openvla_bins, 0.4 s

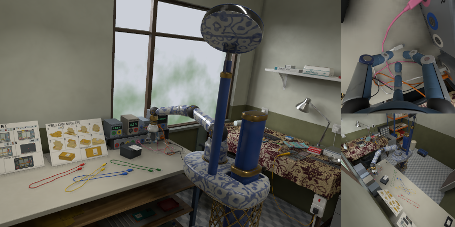R -153 224 2034, -12 95 29, 45 -21 87, 25, tips 0 -21 146, 18 10 146, -18 10 147. Base. Camera 818, 9 -96 -26

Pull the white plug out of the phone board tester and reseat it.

128 127 127 118 128 122 45 128 128 128 128 128 128 128 128 128 128 128 128
